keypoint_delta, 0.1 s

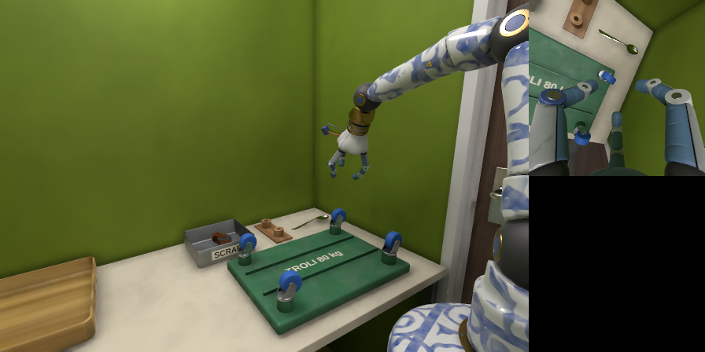R 245 222 875, -11 89 44, 89 -11 43, 62, tips 0 -39 147, 33 19 147, -34 19 147. Base. Camera 486, -1 25 97, 100 4 0

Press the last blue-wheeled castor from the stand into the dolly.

done
